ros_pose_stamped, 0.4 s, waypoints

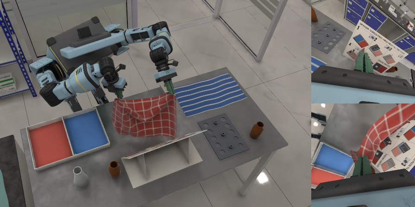R 537 -80 1183, 18 15 -97, 88 43 23, 3. L 697 138 1183, 77 -22 -59, -10 -97 23, 3. Base. Camera 1337 -640 2361, -43 44 -79, 68 73 4
right_pose: {position: {x: 0.5366, y: -0.0796, z: 1.1829}, orientation: {x: 0.523, y: 0.844, z: 0.112, w: 0.037}}
right_gripper: {position: 0.0034}
left_pose: {position: {x: 0.6965, y: 0.1375, z: 1.1832}, orientation: {x: 0.892, y: 0.005, z: 0.433, w: 0.126}}
left_gripper: {position: 0.0029}
base: {forward: 0.0000, left: 0.0000, turn_left: 0.000}

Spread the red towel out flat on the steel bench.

right_pose: {position: {x: 0.5945, y: -0.1258, z: 1.1916}, orientation: {x: 0.503, y: 0.845, z: 0.132, w: 0.119}}
right_gripper: {position: 0.0059}
left_pose: {position: {x: 0.7415, y: 0.1443, z: 1.1911}, orientation: {x: 0.848, y: 0.112, z: 0.499, w: 0.135}}
left_gripper: {position: 0.0057}
base: {forward: 0.0001, left: 0.0001, turn_left: 0.000}
